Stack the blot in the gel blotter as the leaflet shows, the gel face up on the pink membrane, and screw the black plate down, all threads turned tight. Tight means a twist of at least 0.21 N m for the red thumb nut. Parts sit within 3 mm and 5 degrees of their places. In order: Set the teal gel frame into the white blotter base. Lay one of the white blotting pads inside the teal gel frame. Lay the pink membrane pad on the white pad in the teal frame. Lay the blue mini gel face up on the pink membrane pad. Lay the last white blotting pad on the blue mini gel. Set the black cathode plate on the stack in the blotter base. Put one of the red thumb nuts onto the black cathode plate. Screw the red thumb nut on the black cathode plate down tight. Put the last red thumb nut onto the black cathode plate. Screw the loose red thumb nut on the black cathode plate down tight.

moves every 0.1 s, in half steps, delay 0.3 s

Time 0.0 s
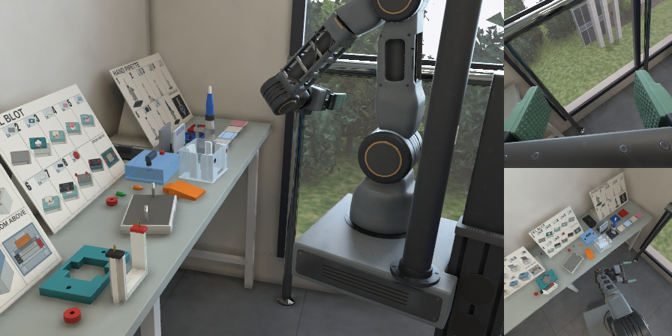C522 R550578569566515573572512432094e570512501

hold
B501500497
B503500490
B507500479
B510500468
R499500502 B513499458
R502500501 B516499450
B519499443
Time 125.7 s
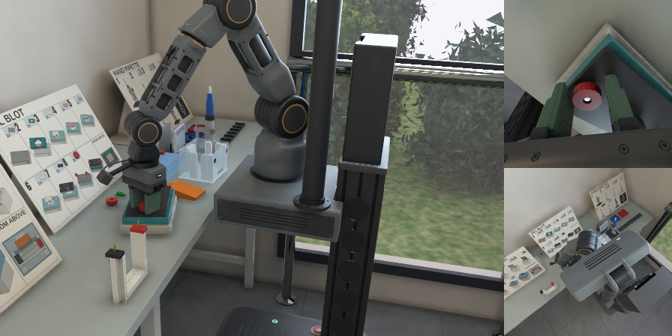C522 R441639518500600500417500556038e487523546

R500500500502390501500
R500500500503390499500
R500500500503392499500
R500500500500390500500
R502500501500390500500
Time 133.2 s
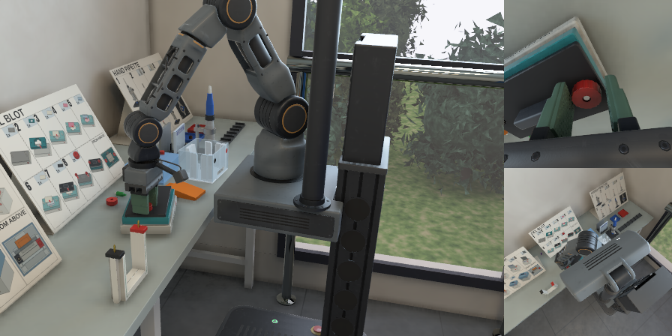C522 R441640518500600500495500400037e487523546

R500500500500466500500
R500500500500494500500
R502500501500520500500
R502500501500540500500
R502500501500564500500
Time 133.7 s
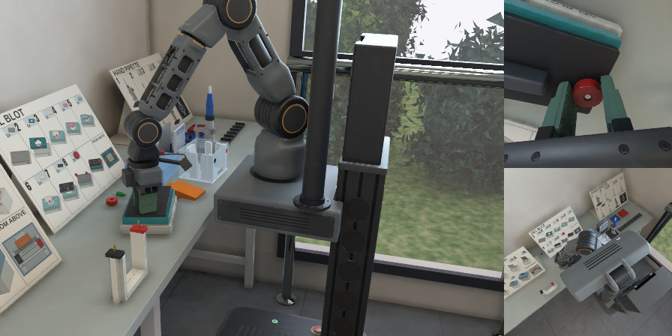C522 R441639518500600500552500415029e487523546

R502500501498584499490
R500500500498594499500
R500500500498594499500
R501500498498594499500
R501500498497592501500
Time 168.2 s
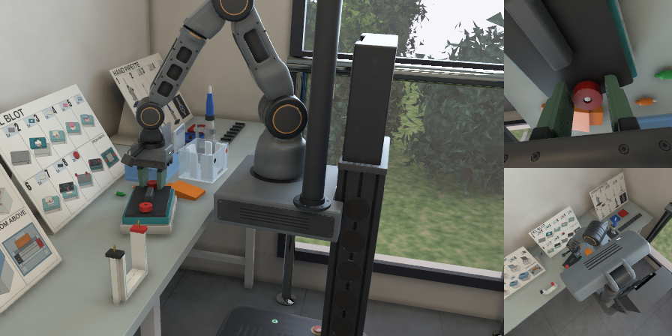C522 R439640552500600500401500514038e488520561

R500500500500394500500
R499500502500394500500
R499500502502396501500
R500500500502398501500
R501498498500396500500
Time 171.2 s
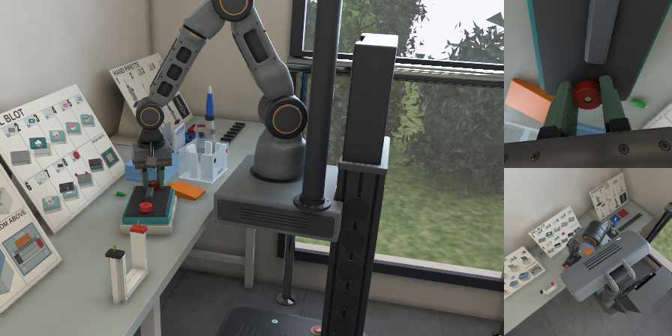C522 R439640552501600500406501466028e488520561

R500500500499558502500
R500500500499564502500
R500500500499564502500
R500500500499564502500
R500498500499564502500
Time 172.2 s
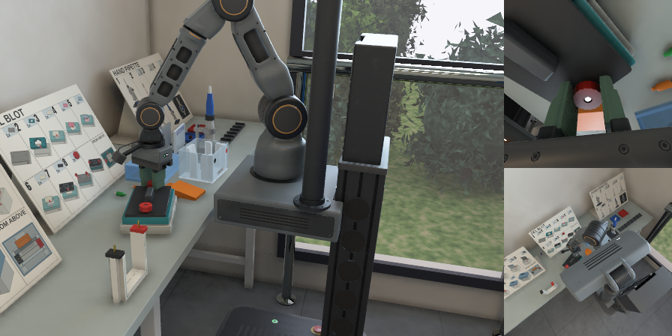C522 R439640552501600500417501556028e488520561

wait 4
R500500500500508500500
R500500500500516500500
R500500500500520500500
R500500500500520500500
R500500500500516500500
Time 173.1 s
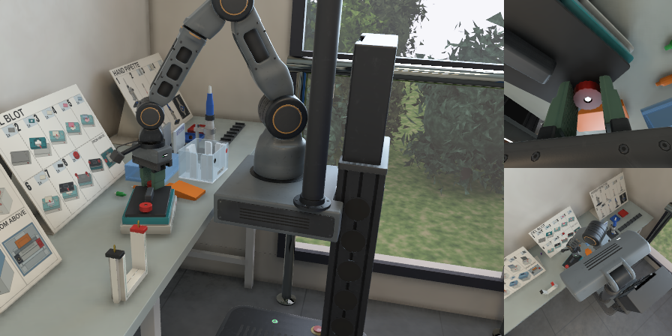C522 R439640552501600500422501562028e488520561

R500500500500512500500
hold
hold
R500500500500504500514
hold
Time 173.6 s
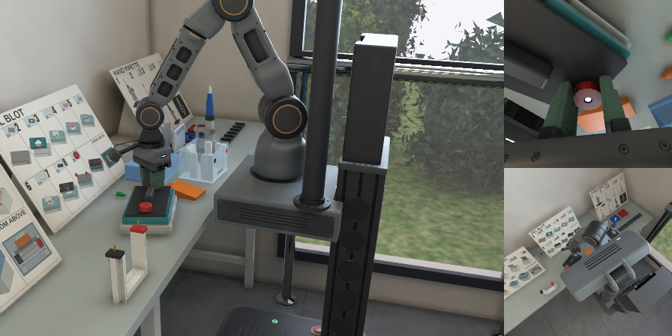C522 R439640552501600500428501570028e488520561

hold
hold
hold
hold
hold
hold
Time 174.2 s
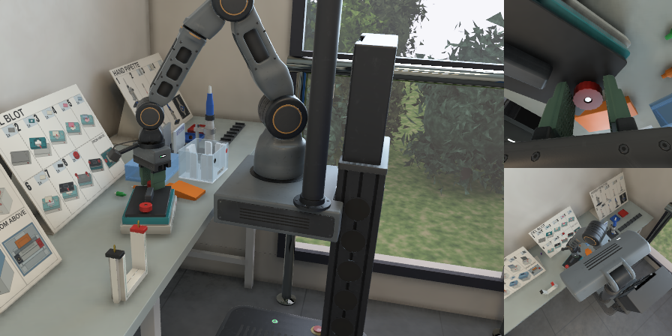C522 R439640552501600500429501571039e488520561

R502484501
R500466500500500500533
R497446501499500502500
R491434500499500506500
R482416500495502520500
R475400497493500534500
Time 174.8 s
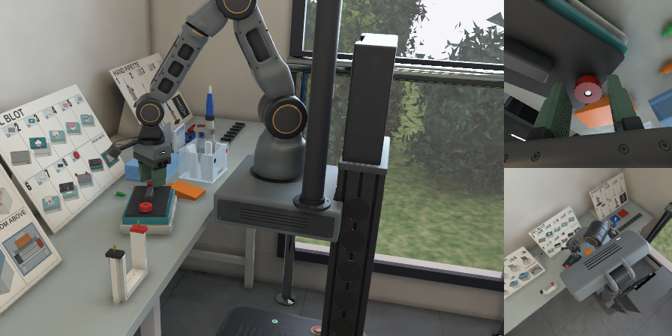C522 R439635552501600500430501571042e493518562

R472392498492500540500
R479392499494500541500
R500400500494500535500
R521418501495500529500
R530460503497500516500
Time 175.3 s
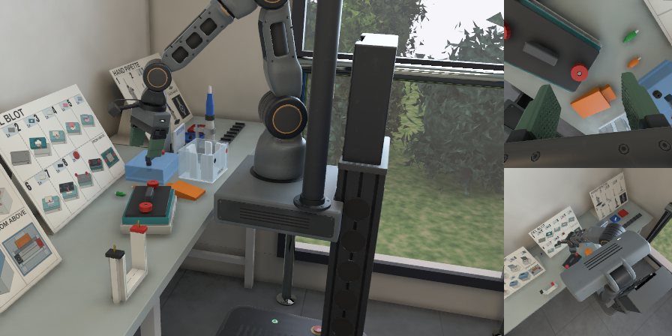C522 R434612551478598495431488572074e512513565

R528498502
R517510501
hold
hold
hold
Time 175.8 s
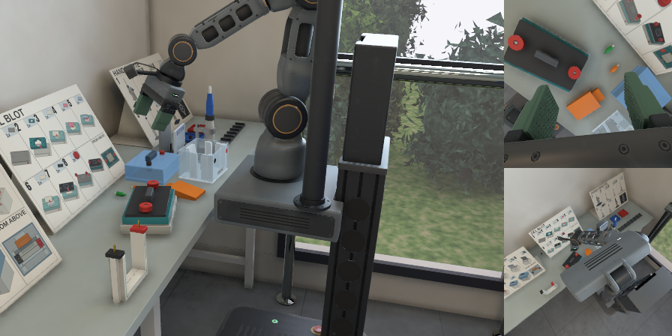C522 R438596552458590492435477573075e534513569

hold
hold
hold
hold
hold
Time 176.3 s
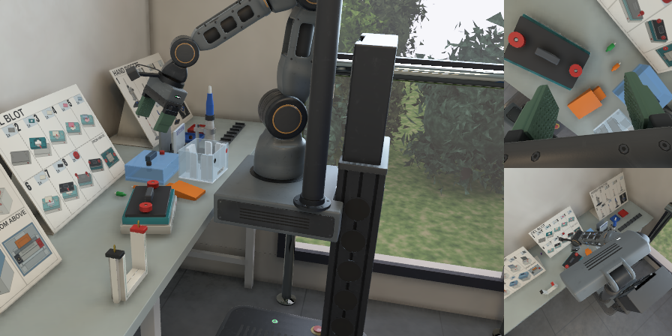C522 R439597552459591492435477573075e535513569

hold
hold
hold
hold
hold
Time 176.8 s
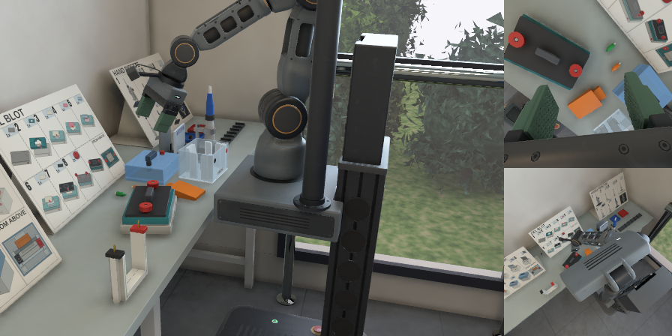C522 R439597552459591492435477573075e535513569

done
